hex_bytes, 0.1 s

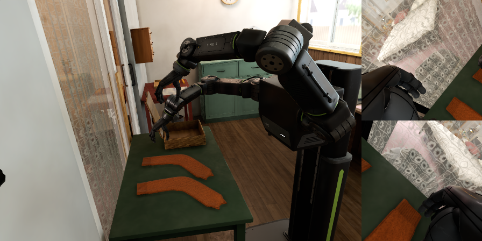R -148 530 1048, 3 100 0, -99 3 -10, 52, tips 13 9 105, 18 73 106, 3 73 105, -10 72 102, -23 73 92. L -65 264 850, -2 100 0, 99 2 -13, 42, tips 13 -14 104, 18 -68 105, 3 -70 105, -10 -69 102, -23 -70 91. Base. Camera 655, -4 38 92, 100 9 0

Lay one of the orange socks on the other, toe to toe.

80189989D80A7FA82877280786C7F38007D47FA80080080080080080080080080086487396B81180891991C800800800800800800800800800800800800800800800800800800
